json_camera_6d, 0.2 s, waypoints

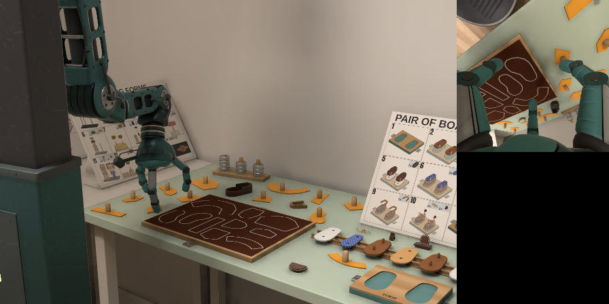R -167 105 1563, 12 88 47, 15 -48 86, 105, tips 0 -64 153, 51 29 153, -51 29 153. Base. Camera 1349, -1 -96 -27
{"arm": {"position": [-0.167, 0.105, 1.563], "rotation": [-0.982, 0.038, 0.187, 0.147, -0.481, 0.865], "gripper": 0.105, "thumb": [0.000, -0.064, 0.153], "index": [0.051, 0.029, 0.153], "middle": [-0.051, 0.029, 0.153]}, "base": [0.000, 0.000, 0.000]}

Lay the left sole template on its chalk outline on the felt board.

{"arm": {"position": [-0.170, 0.083, 1.594], "rotation": [-0.967, 0.192, -0.169, -0.237, -0.420, 0.876], "gripper": 0.087, "thumb": [0.000, -0.056, 0.153], "index": [0.041, 0.023, 0.153], "middle": [-0.041, 0.023, 0.153]}, "base": [0.000, 0.000, 0.000]}
